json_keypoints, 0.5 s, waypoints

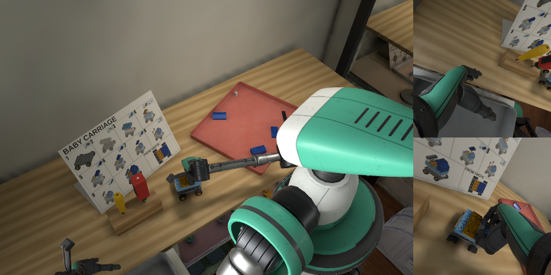R 468 51 71, 1 0 -100, 90 -44 1, 4, tips 18 33 106, 18 61 107, 7 43 74, -10 40 66, -21 39 59. L 381 479 151, -20 -74 -64, -77 -29 57, 96, tips 15 12 123, 21 -106 124, 4 -106 125, -13 -107 122, -28 -104 102. Base. Camera -112 535 1225, 45 -45 -77, -71 -70 0
{"right": {"points": [466.1, 51.0, 191.3, 456.9, 56.1, 71.2, 478.4, 45.7, 71.5], "thumb": [17.8, 33.1, 105.5], "index": [18.4, 60.5, 106.7], "middle": [6.5, 43.4, 74.3], "ring": [-10.0, 40.1, 66.3], "little": [-20.9, 38.7, 59.3]}, "left": {"points": [405.3, 568.3, 227.5, 336.8, 462.5, 184.0, 425.9, 495.9, 117.5], "thumb": [15.1, 12.0, 123.1], "index": [21.1, -105.7, 124.2], "middle": [4.0, -106.2, 125.3], "ring": [-12.5, -106.9, 121.5], "little": [-28.1, -104.4, 102.2]}, "base": [0.0, 0.0, 0.000]}

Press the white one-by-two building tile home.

{"right": {"points": [467.1, 51.5, 206.3, 456.7, 56.2, 86.2, 478.6, 45.7, 86.4], "thumb": [16.8, 33.1, 107.5], "index": [17.7, 61.9, 108.5], "middle": [6.6, 43.6, 73.6], "ring": [-10.2, 39.7, 65.9], "little": [-21.2, 38.8, 59.3]}, "left": {"points": [406.0, 568.2, 227.3, 337.6, 462.5, 183.8, 426.5, 495.9, 117.2], "thumb": [15.0, 12.0, 123.1], "index": [21.1, -105.6, 124.2]}, "base": [0.3, 0.1, 0.000]}
